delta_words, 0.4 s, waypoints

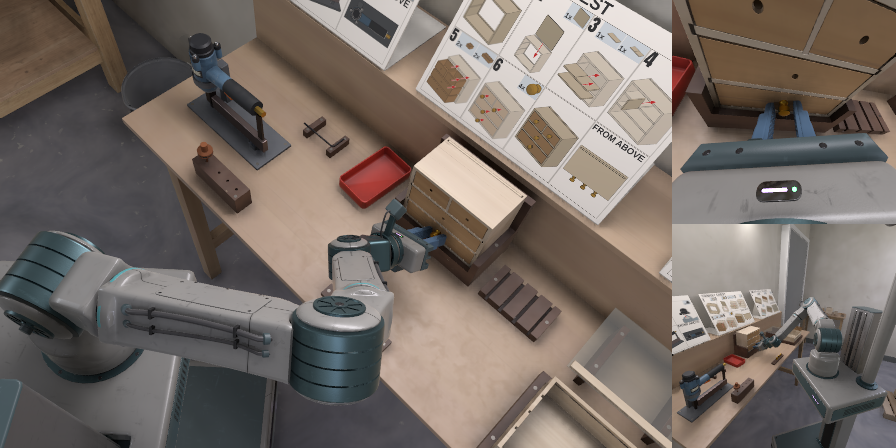R 224 961 546, 75 45 48, 64 -34 -69, 25. Base. Camera 1030, 3 86 51, 100 -4 0

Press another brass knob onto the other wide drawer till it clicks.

R left 17 up 9 near 15 tipaway 0 B500500500
